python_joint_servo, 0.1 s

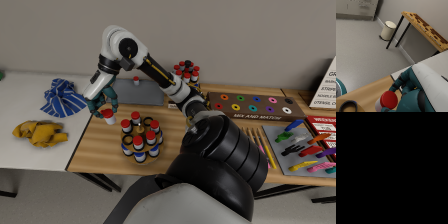R joints 31 47 131 99 -104 -4, 368 -209 259, -18 8 -98, 41 91 0, 16, tips 15 25 124, 15 68 125, 7 45 63, -10 42 56, -22 42 51. Torso joints 316. Base. Head -58 50. Camera 60 -69 629, 30 -54 -79, -84 -53 5
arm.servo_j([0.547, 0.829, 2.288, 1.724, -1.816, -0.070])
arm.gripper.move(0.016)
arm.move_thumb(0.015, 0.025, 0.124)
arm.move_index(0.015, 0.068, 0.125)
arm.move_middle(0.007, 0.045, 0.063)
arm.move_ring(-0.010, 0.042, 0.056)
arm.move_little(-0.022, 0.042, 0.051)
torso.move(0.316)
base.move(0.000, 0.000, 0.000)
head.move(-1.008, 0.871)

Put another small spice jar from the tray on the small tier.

arm.servo_j([0.467, 0.863, 2.397, 1.823, -1.778, -0.133])
arm.gripper.move(0.001)
arm.move_thumb(0.016, 0.036, 0.121)
arm.move_index(0.017, 0.056, 0.122)
arm.move_middle(0.007, 0.044, 0.063)
arm.move_ring(-0.010, 0.043, 0.056)
